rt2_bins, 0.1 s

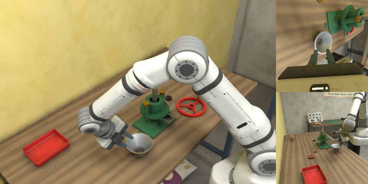R 372 -343 941, -58 -9 -81, -80 -14 59, 29. Base. Camera 644 321 1709, -35 -72 -60, -88 46 -3

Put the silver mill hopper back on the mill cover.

0 131 131 122 128 130 137 189 128 128 128
